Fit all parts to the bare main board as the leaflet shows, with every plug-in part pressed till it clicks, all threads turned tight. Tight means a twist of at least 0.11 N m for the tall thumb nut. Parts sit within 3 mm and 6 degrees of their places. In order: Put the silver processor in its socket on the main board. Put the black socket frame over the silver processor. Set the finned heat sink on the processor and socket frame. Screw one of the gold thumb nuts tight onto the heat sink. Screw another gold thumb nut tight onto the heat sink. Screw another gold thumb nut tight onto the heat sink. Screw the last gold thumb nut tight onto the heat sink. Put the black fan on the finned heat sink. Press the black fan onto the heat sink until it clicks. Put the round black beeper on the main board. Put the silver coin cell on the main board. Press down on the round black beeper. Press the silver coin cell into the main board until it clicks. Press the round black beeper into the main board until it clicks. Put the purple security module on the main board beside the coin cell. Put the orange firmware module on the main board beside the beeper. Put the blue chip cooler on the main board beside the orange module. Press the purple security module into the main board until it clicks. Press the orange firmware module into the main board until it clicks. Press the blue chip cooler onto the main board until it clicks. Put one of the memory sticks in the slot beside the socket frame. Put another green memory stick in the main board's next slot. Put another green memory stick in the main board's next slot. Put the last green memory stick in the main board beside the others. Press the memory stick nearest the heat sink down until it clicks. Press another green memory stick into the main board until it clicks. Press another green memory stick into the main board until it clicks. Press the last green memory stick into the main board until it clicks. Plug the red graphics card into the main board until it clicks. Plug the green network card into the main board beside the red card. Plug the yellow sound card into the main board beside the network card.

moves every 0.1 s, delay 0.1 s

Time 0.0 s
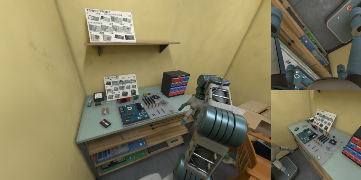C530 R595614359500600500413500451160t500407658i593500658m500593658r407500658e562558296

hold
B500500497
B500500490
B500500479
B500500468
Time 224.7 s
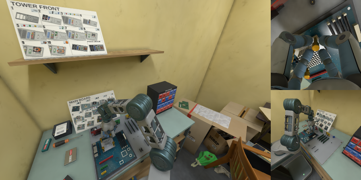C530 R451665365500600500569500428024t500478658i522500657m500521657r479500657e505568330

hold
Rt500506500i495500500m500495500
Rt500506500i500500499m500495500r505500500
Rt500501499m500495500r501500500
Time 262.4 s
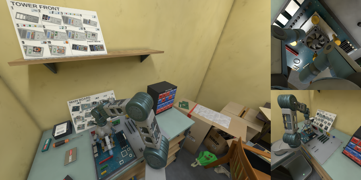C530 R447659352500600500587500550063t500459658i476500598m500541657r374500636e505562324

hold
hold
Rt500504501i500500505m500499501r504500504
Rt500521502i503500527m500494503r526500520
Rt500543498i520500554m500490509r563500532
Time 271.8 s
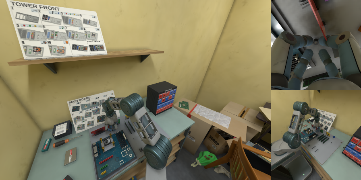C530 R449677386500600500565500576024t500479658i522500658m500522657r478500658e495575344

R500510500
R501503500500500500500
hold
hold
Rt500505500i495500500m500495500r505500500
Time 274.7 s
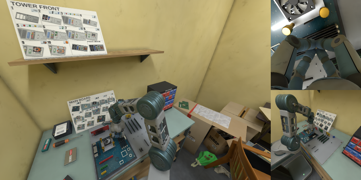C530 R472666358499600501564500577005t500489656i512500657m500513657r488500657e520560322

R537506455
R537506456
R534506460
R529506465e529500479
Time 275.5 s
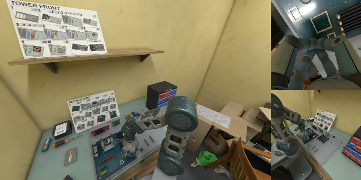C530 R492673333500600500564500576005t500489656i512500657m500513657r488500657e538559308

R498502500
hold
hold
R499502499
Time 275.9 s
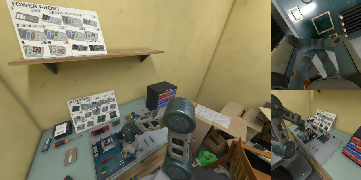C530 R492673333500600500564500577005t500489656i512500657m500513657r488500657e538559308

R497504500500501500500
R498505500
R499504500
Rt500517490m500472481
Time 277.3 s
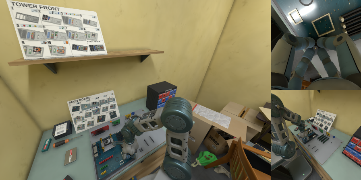C530 R491675333500600500565500576016t500484656i517500657m500518657r483500657e537559309

R500497500t500498501i501500501m500500501
R500491500
R502486505
R504484514
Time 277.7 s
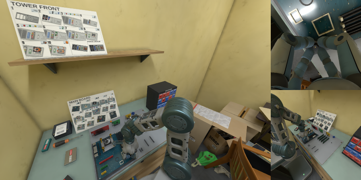C530 R491674333500600500565500576017t500482657i518500657m500518657r481500657e538559308

R507486524
R508491532
R508496532
R507498526
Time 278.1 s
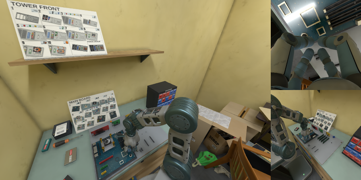C530 R495668344500600500565500576018t500482657i518500658m500518657r481500657e540559310

R505499517
R502499507
hold
hold
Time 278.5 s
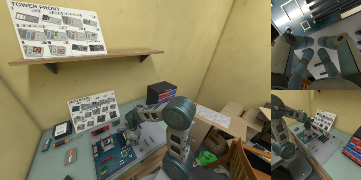C530 R496667350500600500565500576018t500482657i518500658m500518657r481500657e539559311

hold
Rt500499500i501500500m500501500
Rt500489504i516500505m500511504r485500505
Rt500465507i551500507m500535507r453500507
Rt500441504i575500498m500559504r414500493
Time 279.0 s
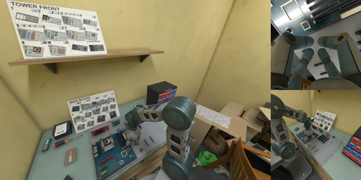C530 R496667350500600500565500576028t500476659i525500660m500523659r475500660e539559311

Rt500438497i588500478m500564497r413500480
Rt500457493m500547493r440500479
Rr472500484
Ri516500488r486500490
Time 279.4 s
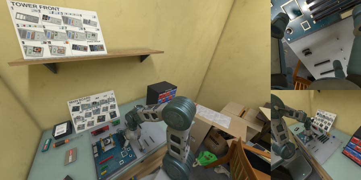C530 R496667350500600500565500576158t500410659i613500646m500587660r387500647e539559311

Rt500498499i507500495r492500493
Rt500506500i504500497m500500498
Rt500520503m500487503r497500497
Rt500547506m500474507
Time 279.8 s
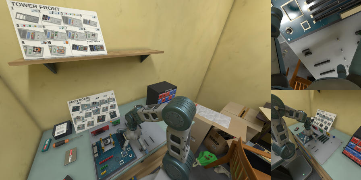C530 R496667350500600500565500576160t500410658i624500639m500592657r378500640e539559311

Rt500547502m500474506
Rt500545497m500474504
Rt500527494m500474501
Rm500474499
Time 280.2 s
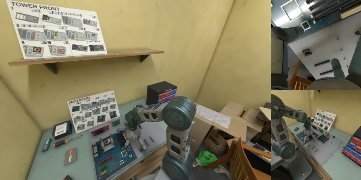C530 R496667350500600500565500576080t500465660i624500638m500563664r377500639e539559311

Rm500474498
Rm500479497
Rm500484496
Rm500490495
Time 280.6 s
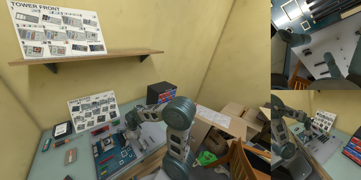C530 R496667350500600500565500576042t500474657i624500638m500535662r377500639e539559311

Rm500493496
hold
Rt500492497m500508494r499500499
Rt500493483m500507471
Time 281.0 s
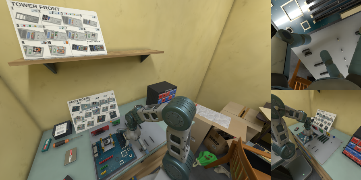C530 R496667350500600500565500576036t500473657i624500638m500527657r377500639e539559311

Rt500494472m500506471
Rt500499475m500501476
Rt500504485m500495489
Rt500508495m500491496
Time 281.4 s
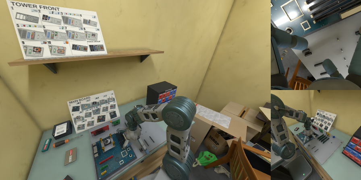C530 R496667350500600500565500576044t500469629i624500638m500531629r376500638e539559311

Rt500506499m500494499
Rt500505500m500495500
Rt500501500m500499500
Rt500505496i499500501m500493495r501500501
Rt500503500i500500499m500497500r500500499
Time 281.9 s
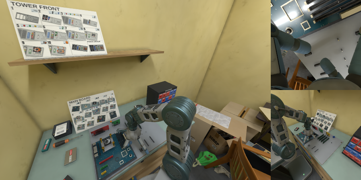C530 R496667350500600500565500576030t500476628i624500638m500524628r376500638e539559311

Rt500505496i499500501m500492494r502500501
Rt500501502i501500499m500500502r499500499
Rt500504498i498500502m500494497r502500502
Rt500499502i501500499m500502503r499500499
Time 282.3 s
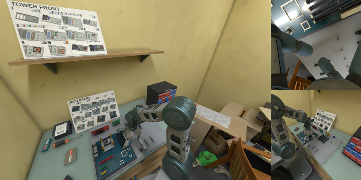C530 R496667350500600500565500576018t500481626i623500639m500518625r377500639e539559311

hold
Rm500504503
Rt500499501
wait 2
Rr513500510
Rr522500516
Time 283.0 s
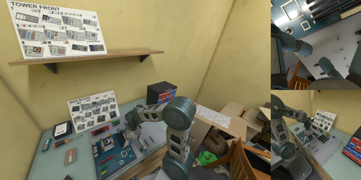C530 R496667350500600500565500576023t500479627i624500638m500521627r376500638e539559311

Rr523500515
Rr524500513
Rr525500511
Rr525500509
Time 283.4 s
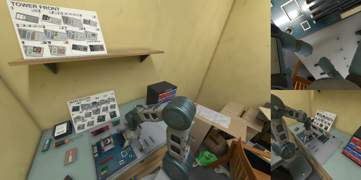C530 R496667350500600500565500576023t500479627i624500638m500521627r399500654e539559311

Rr526500507
Rr526500505
Rr527500503
Rr527500501
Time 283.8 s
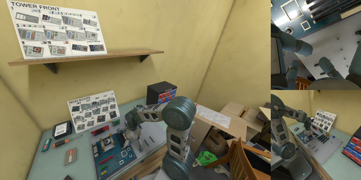C530 R496667350500600500565500576023t500479627i624500638m500521627r428500663e539559311

Rr526500499
Rr526500497
R500499500r526500495
R500491501r525500493
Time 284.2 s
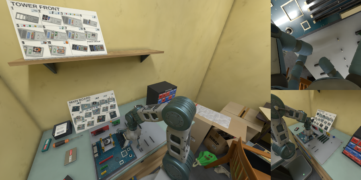C530 R496667350500600500565500576023t500479627i624500638m500521627r463500663e539559311

R501482504500501500500r524500491
R502479509500502500500r523500489
R504480515500504499500r522500488
R506487523501507499500r521500486
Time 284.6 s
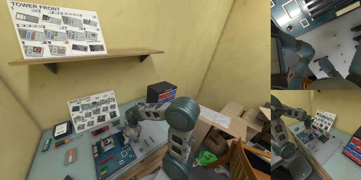C530 R497661352500600500566500575023t500479627i624500638m500521627r488500655e542559310

R507494529502508499500r520500485
R508500532502509499500r518500483
R508503533502510499500r516500483e492507516
R509505533502510499500r511500486
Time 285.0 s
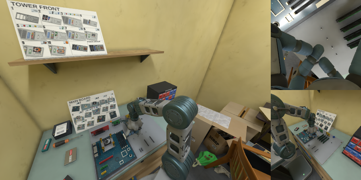C530 R500658365501600502575498566023t500479627i624500638m500521627r514500636e539560315

R509505533502509499500r507500488
R508504534502509499500r504500490
R508504534503510499500r502500491
R509504533503510499500r502500491
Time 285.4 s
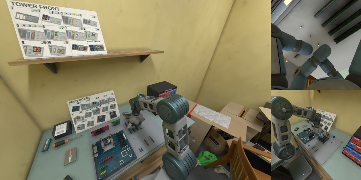C530 R504660379503600504584495554023t500479627i624500638m500521627r523500622e536563323

R509505533503509499500r501500491
R508505533503509499500r501500491
R508504533503509500500r500500492
R509504533503510500500r500500491
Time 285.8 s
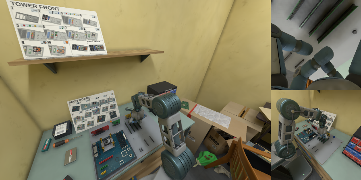C530 R508662393505600507591493542023t500479627i624500638m500521627r524500611e533566332

R509505534503510500500r500500492
R509505534503509499500r499500492
R509504533503509499500r499500493
R508504533503510500500
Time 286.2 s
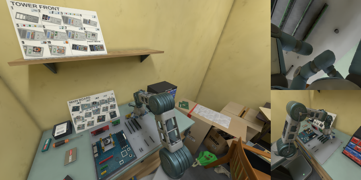C530 R512664408507599509595491528023t500479627i624500638m500521627r524500602e531571342

R508504533503510500500e497516521
R509505533503509500500
R509505533503509500500
R508504534503509500500
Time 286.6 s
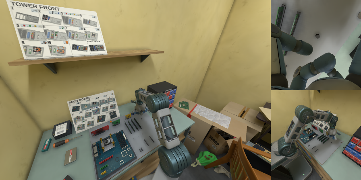C530 R516666422508599511599490514023t500479627i624500638m500521627r524500598e529578351

R508504534503509500500
R509504533504509500500
R509505533504510500500
R508505533503510500500
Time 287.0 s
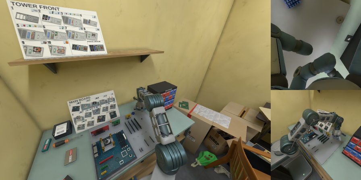C530 R520668436510599514600490500023t500479627i624500638m500521627r524500598e526585361

R508505533503509500500
R508505533504509500500
R508507531504508500500
R505514521502506500500
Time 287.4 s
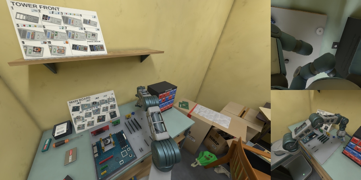C530 R523670450511598516599491485023t500479627i624500638m500521627r524500598e523596371

R503520510501503500500
R501520504
R500516501
R499510500
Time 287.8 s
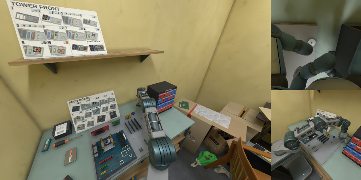C530 R525677455512598516598491481023t500479627i624500638m500521627r524500598e522602374

hold
hold
hold
R501508501
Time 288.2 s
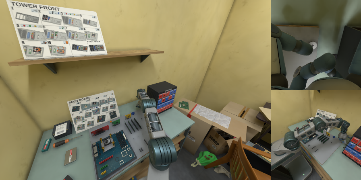C530 R524679455512598517598491482023t500479627i624500638m500521627r524500598e523602374

R502516501501500500500
R502518501
R500514500e502509502
R500509500
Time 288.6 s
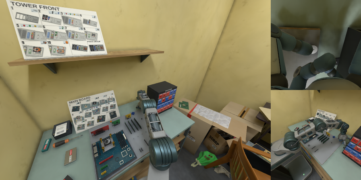C530 R525685455512598517598491482023t500479627i624500638m500521627r524500598e523605374

R500506500
R500503500
hold
hold
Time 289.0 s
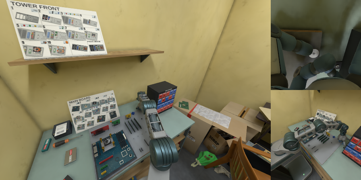C530 R525687455512598518598492481022t500480627i624500638m500521627r524500598e524605375

Rm500496502
hold
Rm500496502
Rm500496502
Rm500496502
Rm500496501
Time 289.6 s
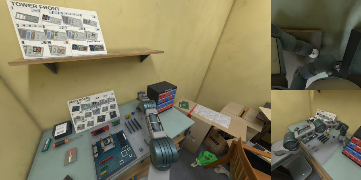C530 R525687455512598518598492481018t500479627i624500638m500516630r524500598e524605375

Rm500495501
Rm500495501
Rm500495501
Rm500495500
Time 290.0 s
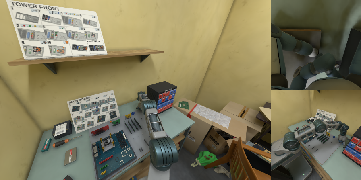C530 R525687455512598518598492481013t500479627i624500638m500511629r524500598e524605375

Rm500495499
Rm500496500
hold
hold
Rm500498500
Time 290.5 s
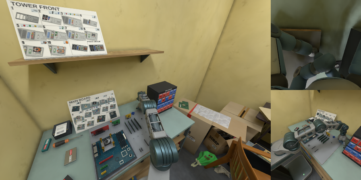C530 R525686455512598518598492481010t500478628i624500638m500508630r524500598e524605375

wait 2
R498499500
R498496500
R499491500
R500488500m500497499
R500491500m500496499
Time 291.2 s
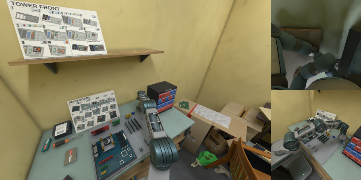C530 R525683455512598518598492481010t500478628i624500638m500507631r524500598e523604374

hold
Rm500496498
Rm500496498
R500498500m500495498
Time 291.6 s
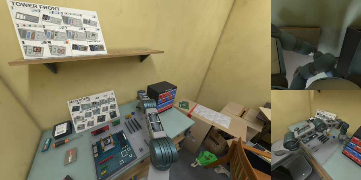C530 R525682455512598518598492481009t500478628i624500638m500506632r524500598e523603374

R499488498
R498478494m500495497
R493473482500499499500
R488475469499498499500t500501500m500495496
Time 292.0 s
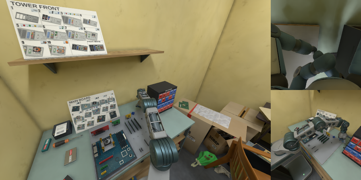C530 R524675452512598518598491482009t500478628i624500638m500506633r524500598e523597370

R483484457499497499500
R480494451500497499500e505469464
R478499448500498499500
R478499446499498499500
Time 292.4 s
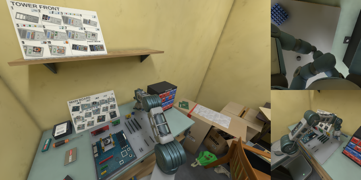C530 R515671432513597519598490486009t500477629i624500638m500505633r524500598e525583355

R478500446499497499500
R478500447499497499500
R479499448499497499500
R478499448498497499500
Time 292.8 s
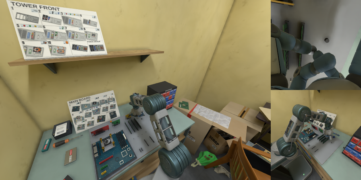C530 R506671410514597520599488490009t500477629i624500638m500505633r524500598e524573341

R477500447498497499500
R478500447499498499500
R478500448499498498500
R478500448499497498500e498492475
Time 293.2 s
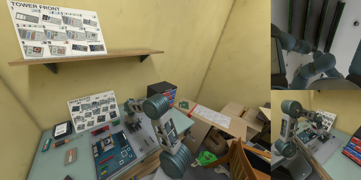C530 R497671387515597520599486494009t500477629i624500638m500505633r524500598e523567329

R477500448499497499500e499494475
R478499447499497499500
R478499447499497499500
R477500448498497498500
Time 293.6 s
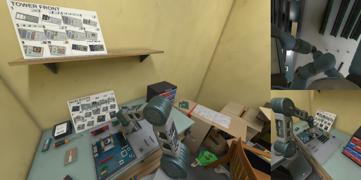C530 R487670365516597521599484499009t500477629i624500638m500505633r524500598e522564318

R478500448498498498500
R478499448499497499500
R477499448499497499500
R478501449499497499500
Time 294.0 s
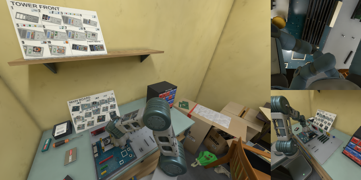C530 R478670343517596520598482503009t500477629i624500638m500505633r524500598e519562312

R482509457499498499500
R487517468499499499500
R493520484499499499500
R497518495
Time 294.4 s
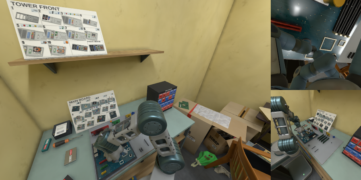C530 R472676329518596521598481505009t500477629i624500638m500505633r524500598e512564309

R500511500
hold
hold
hold
